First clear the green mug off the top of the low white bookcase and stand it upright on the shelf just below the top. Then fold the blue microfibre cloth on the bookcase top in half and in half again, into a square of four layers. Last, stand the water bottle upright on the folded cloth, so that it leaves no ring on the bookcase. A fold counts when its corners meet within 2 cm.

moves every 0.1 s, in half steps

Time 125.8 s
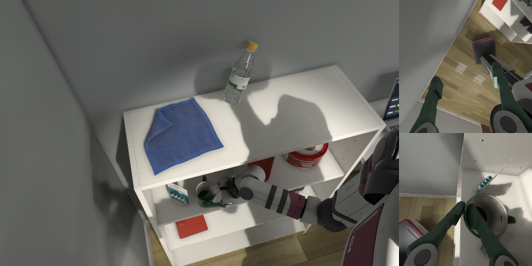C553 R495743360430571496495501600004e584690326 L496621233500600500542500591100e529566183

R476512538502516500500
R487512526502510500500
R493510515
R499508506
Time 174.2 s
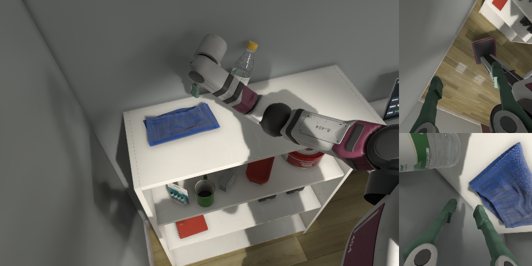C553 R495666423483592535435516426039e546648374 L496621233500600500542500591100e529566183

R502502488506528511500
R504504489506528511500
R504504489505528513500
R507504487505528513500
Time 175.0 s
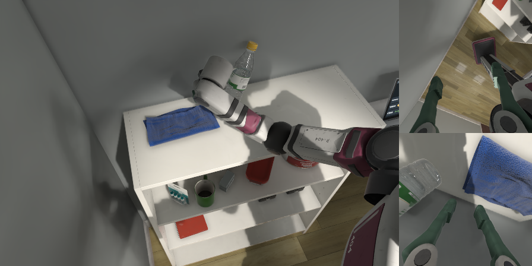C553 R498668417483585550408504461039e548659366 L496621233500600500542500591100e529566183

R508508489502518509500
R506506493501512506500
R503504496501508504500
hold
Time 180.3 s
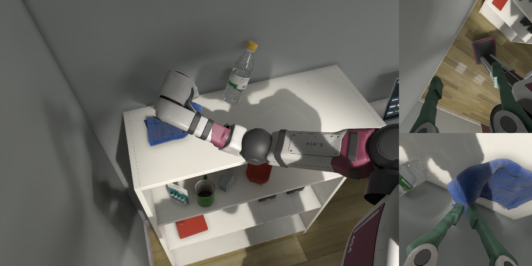C553 R484662407501582557406521472004e530645353 L496621233500600500542500591100e529566183

R444486482500498502500
R442500482498500508500
R446518485498500512500
R448532485497498516500
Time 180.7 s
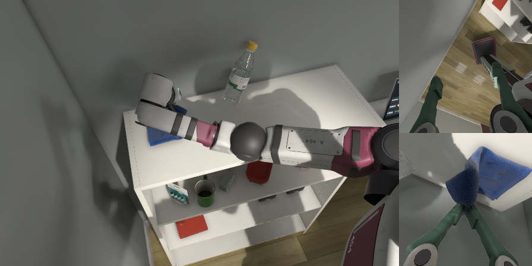C553 R470661403498583556406517472004e524634348 L496621233500600500542500591100e529566183

R454544486494498517500
R459550490494500519500
R467548491494500517500
R475544493497498514500
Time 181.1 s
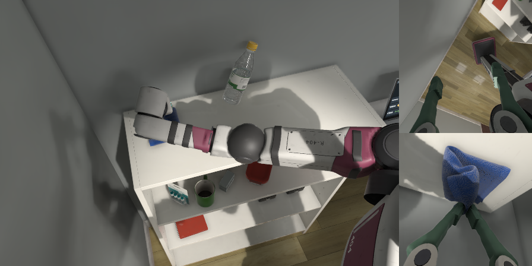C553 R462671401488584553404505471004e523633346 L496621233500600500542500591100e529566183

R485534495498498510500
R492522498498500508500
hold
hold
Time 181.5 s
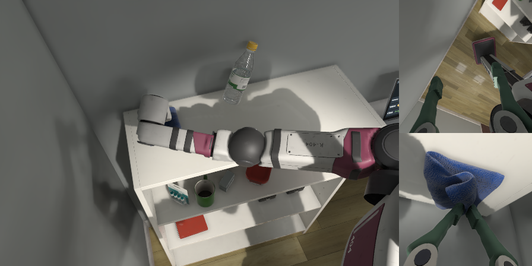C553 R459676400483583553404499471004e523635345 L496621233500600500542500591100e529566183

R500500500
hold
hold
hold
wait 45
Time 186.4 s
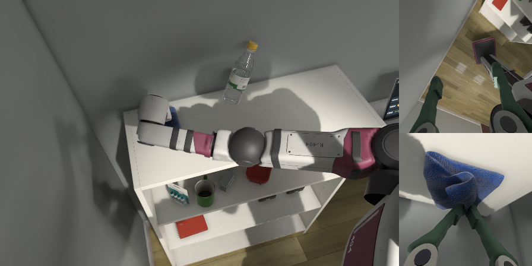C553 R459676400483583552404499471004e523635345 L496621233500600500542500591100e529566183

R500500500498500500511
hold
hold
hold
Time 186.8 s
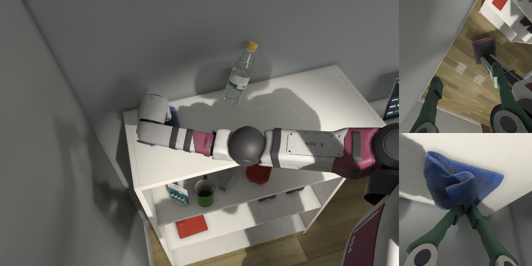C553 R459676400484584552404499471007e523635345 L496621233500600500542500591100e529566183

hold
hold
R500500502500500500512
hold
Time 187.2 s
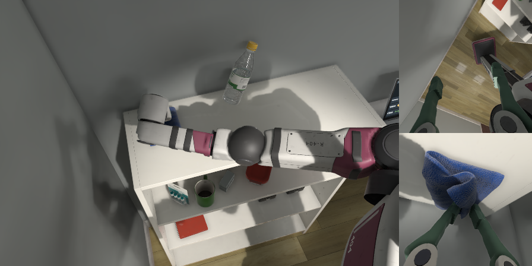C553 R459676400484584552404499471023e523634345 L496621233500600500542500591100e529566183

R500500500
hold
R500498500
R498492500
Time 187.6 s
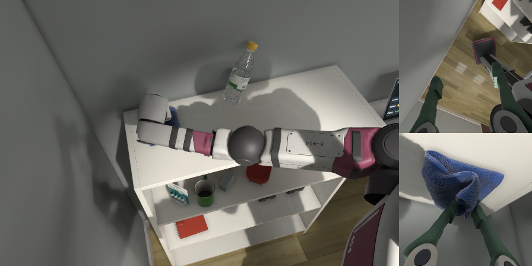C553 R459676400484584552404499471027e523634345 L496621233500600500542500591100e529566183

R496486499502500502500
R491476496
R489466496502498502500
R487460495
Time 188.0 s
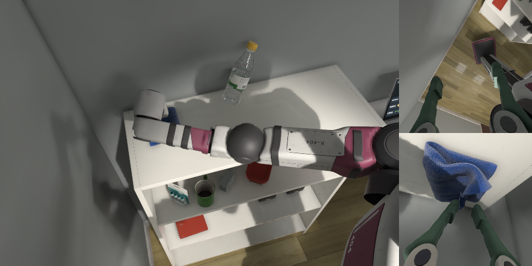C553 R457670399482583553405498470027e522631345 L496621233500600500542500591100e529566183

R488464498
R490474498500500502500
R494484499
R498492500
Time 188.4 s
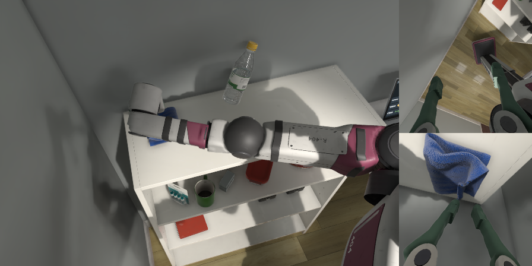C553 R455665399481583552405497470027e520624344 L496621233500600500542500591100e529566183

hold
hold
hold
R507500504500500498489
R515500507499502496481
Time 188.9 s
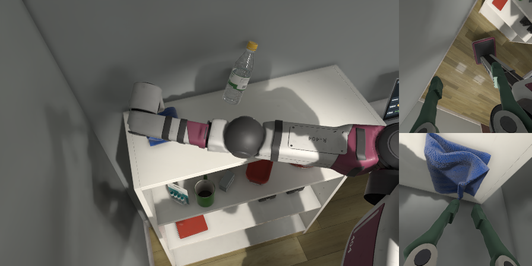C553 R455665399481583552405497470027e521625344 L496621233500600500542500591100e529566183

R525500515498506491500
R534502521498508489480
R536506522498508489500
R533512519496506489500
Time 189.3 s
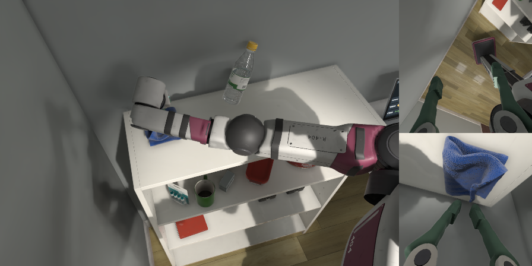C553 R462666403490585552403504475015e521626347 L496621233500600500542500591100e529566183

R522522513
R511532506498500498500
R498534500500498502500
R487526495501496506500
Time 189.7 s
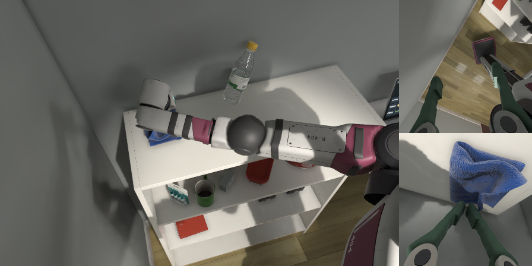C553 R465671405493586550403506475004e522629348 L496621233500600500542500591100e529566183

R475518493502494511500
R467512491501492513500
R465506491501492515500
R468504489503492515500
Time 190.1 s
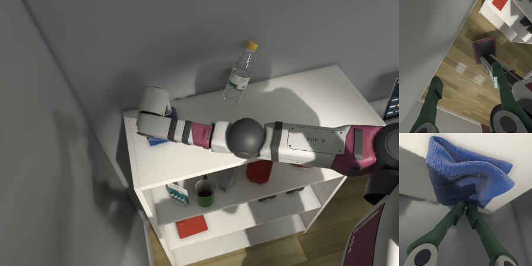C553 R459675403482584551405497470004e522629347 L496621233500600500542500591100e529566183

R469504492503492515500
R473502492501494513500
R481490494501496506500
R489476496
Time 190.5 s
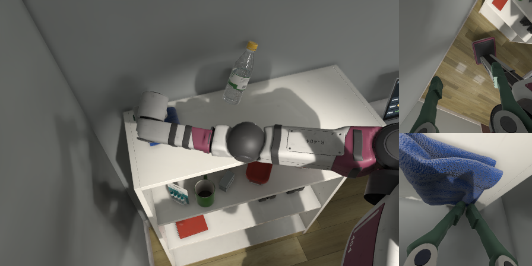C553 R453675401473582551406490466004e522630346 L496621233500600500542500591100e529566183

R499460496500502498500
R509454498501504496500
R508460500501504496500
R506476499501502496500
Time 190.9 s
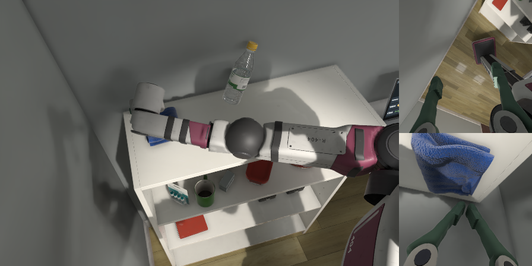C553 R453667401475582552406492467004e521626345 L496621233500600500542500591100e529566183

R504488501
hold
hold
hold
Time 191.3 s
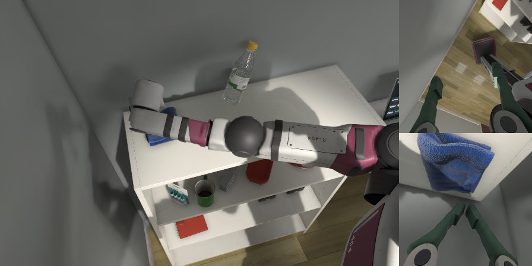C553 R454664401476582552406493468004e521626345 L496621233500600500542500591100e529566183

R505496505498502502526
R512490511497504505540
R525486517494504509540
R538484524491506514540
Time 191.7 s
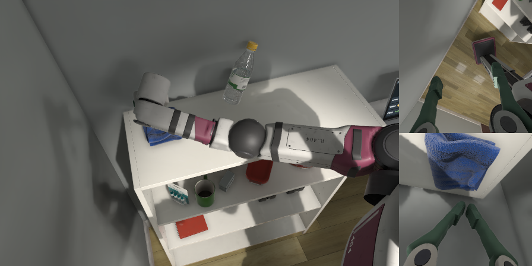C553 R457662403473582550405487471005e523632349 L496621232500600500542500591100e529566183

R553478529490508518540
R567472532491508523540
R579468531491506525540
R585468524493504523540
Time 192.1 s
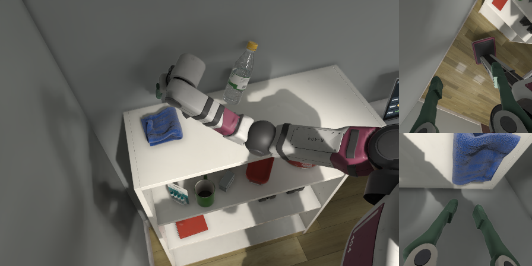C553 R473656410461580546408469477038e534647359 L496621233500600500542500591100e529566183

R584470517496504522537
R581472513498502520500
R570476508499502516500
R556482503498502512500
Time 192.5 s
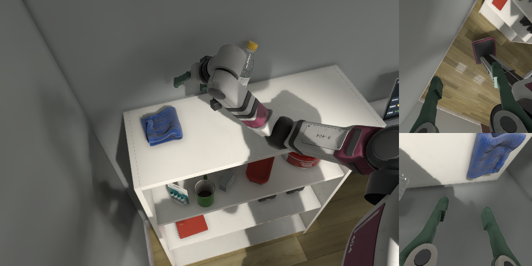C553 R489650412451574546413456478070e549657370 L496621233500600500542500591100e529566183

R538488502498500508500
R524492501499500506500
R512496500
R502498500500500500500
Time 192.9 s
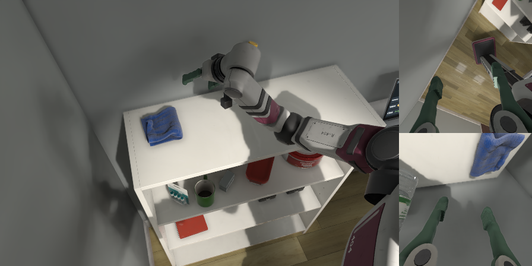C553 R494648412448572546415452479070e556658374 L496621233500600500542500591100e529566183

R498500500
hold
R502500500500500500509
R508496500
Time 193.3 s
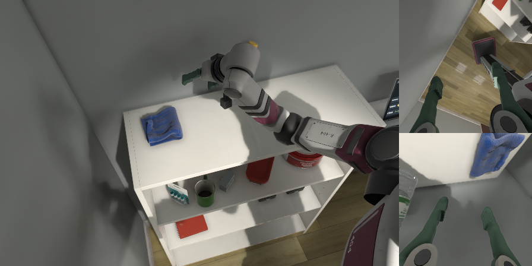C553 R494648412448572546415453478070e556658374 L496621233500600500542500591100e529566183

R519492498502500502518
R533490497503502505500
R547488498503502507515
R564486499503504505500
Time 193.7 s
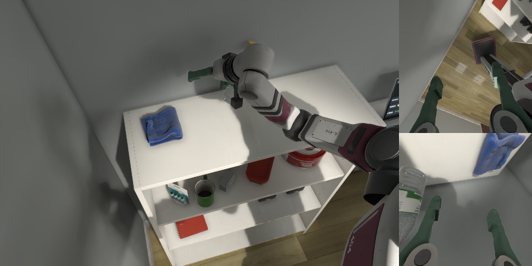C553 R500646411446570548416450478095e563659378 L496621233500600500542500591100e530566183

R575486501505506503500
R582492509507510497500
R582498517506512493500
R578502526506514489500
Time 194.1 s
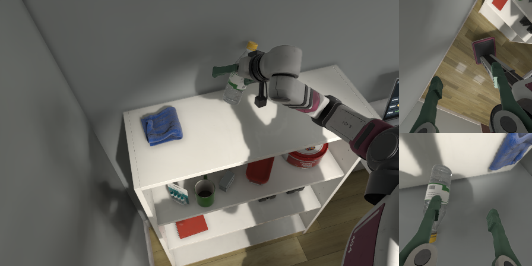C553 R520644414452568556413453483095e583655387 L496621233500600500542500591100e529566183

R571504533507516485500
R559506532505516485500
R545506530505512487500
R530504523502510488500
